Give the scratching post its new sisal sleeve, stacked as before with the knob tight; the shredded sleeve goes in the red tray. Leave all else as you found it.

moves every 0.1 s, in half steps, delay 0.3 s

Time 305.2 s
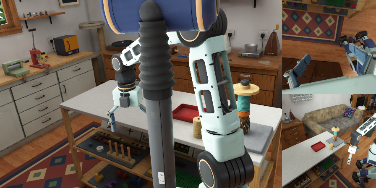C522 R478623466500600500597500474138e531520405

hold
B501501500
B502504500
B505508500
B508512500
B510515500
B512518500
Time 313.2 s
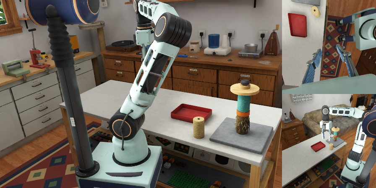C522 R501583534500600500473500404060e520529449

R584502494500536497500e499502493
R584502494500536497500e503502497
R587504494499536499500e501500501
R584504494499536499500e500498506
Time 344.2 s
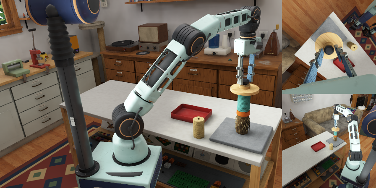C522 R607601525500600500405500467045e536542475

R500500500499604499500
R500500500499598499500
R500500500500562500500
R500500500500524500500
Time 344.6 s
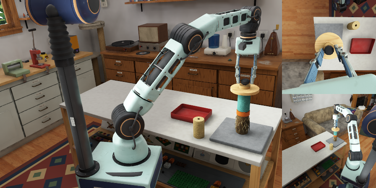C522 R607601525500600500415500553042e534541478

hold
R500500500500498500485
R500500500
hold
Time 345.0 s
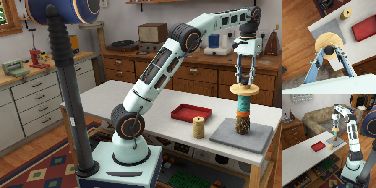C522 R607602525500600500434500575042e533541479

hold
hold
hold
R500500500500496500500
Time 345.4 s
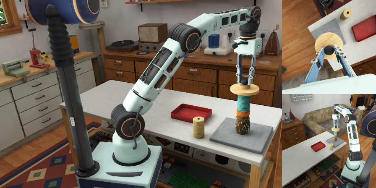C522 R607602525500600500434500575037e533541479

R500500500500460500500e506502489
R500500500500420500500
R500500500500402500500
R500500500501398501500
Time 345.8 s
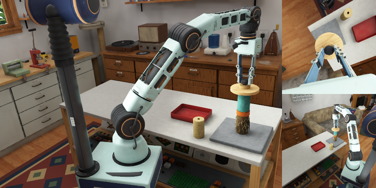C522 R607602525500600500430500571036e533541479

R500500500501394501500
R500500500501396501500e511506485
R499500501501396501500
R499500501501396501500
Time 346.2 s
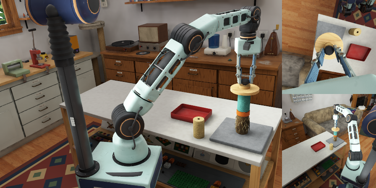C522 R607601525500600500400500505036e535541477

R499500501501396501500
R499500501501398501500e513512485
R499500501499396501500
R499500501500396503500
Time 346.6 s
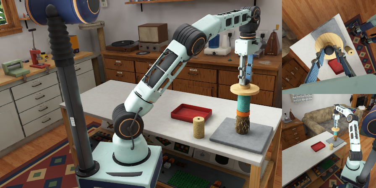C522 R608601525501600500427500432036e536542474

R499500501500398503500
R499500501499396501500e513510488
R497500500500394500500
R497500500500394500500
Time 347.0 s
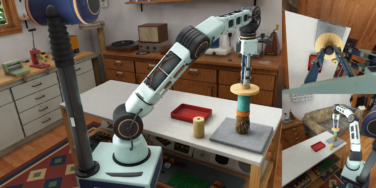C522 R608601525500600500506500400036e539544471

R497500500499396501500
R499500499499398501500
R499500499500396500500e515514489
R499500499500396500500
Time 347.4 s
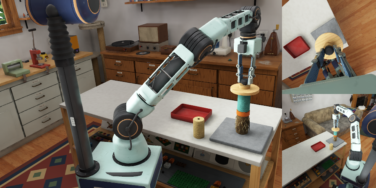C522 R608601525500600501569500428036e541545468

R499500499500396500500
R500500500500398500500
R500500500500398500500e513514493
R500500500500396500500
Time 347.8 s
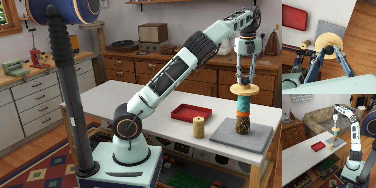C522 R607601525500600500600500499036e543548467

R500498500500396500500
R500498500500396500500
R500498500500396500500e513516493
R500498500500396500500
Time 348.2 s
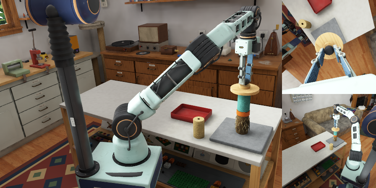C522 R607601525500600500571500570036e546551465

R500496500500398500500
R500496500500396500500
R501496501500396500500e511514498
R501496501500402500500
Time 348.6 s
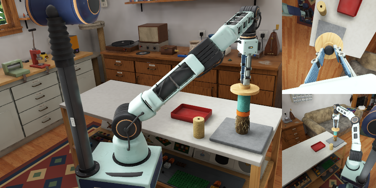C522 R607601525500600500500500600036e548554464

R501496501500434500500e510514502
hold
hold
hold
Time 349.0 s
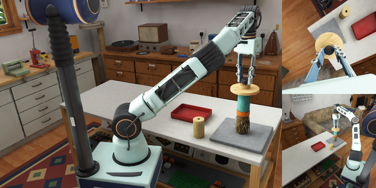C522 R607601525500600500433500574036e550556463

R499494501500508500500
R499488501500516500500
R501484501500522500500
R501484501500524500500
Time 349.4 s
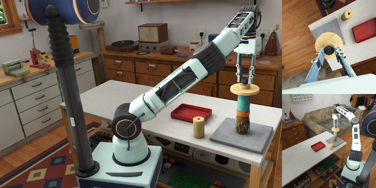C522 R607601525500600500430500572036e551557463

R500486500500524500500
R499486499500520500500
R500492500500510500500
hold
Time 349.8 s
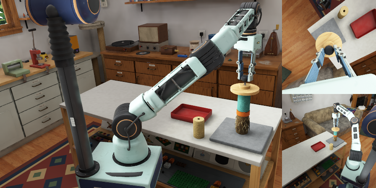C522 R608597525500600500443500582036e550556465

hold
hold
R487500504500506500500
R471500510500514500500
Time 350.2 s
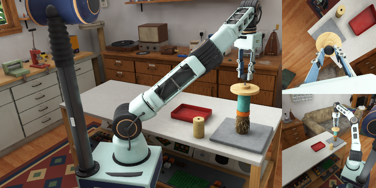C522 R607596525500600500449500586036e549555466

R450500516500524500500
R434502523500530500500e483476470
R425506525500534500500e481474471
R423510525501536501500e477472478
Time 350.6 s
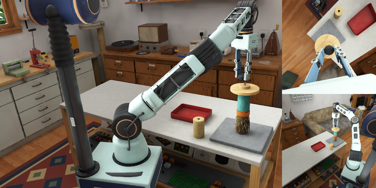C522 R603596527500600500456500590036e548554465

R424512527501536501500e475474485
R425516525501536501500
R425520525501536501500
R425526525501536501500
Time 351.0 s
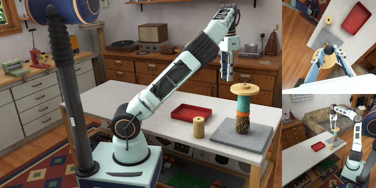C522 R587598532501600500481500598036e543547459

R428532525500536503500
R432538524500536503500
R437542523501534501500e484484504
R440548520501534501500e486488505
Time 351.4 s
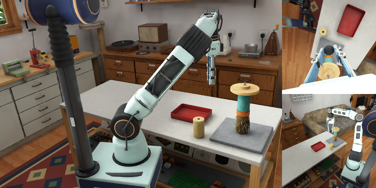C522 R570603538501600500508500600036e537541457

R447556519501536501500e487488509
R451562518500536500500e488492514
R458566514500536500500e492494515
R463572513500536500500e496498517
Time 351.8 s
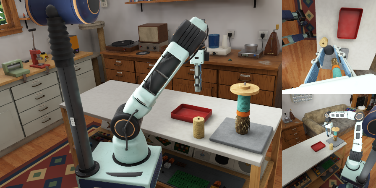C522 R556614543500600500535500594036e533537458

R471574510501536501500
R476576509503536500500
R481578506501536499500
R487580504500534500500
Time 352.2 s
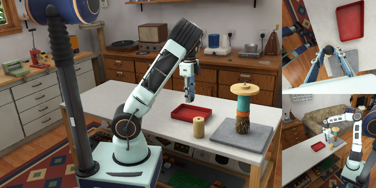C522 R547629546500600499559501581036e531536462

R491580502500534500500
R494580503501536499500e517520528
R496580501501536499500
R500578500500534500500
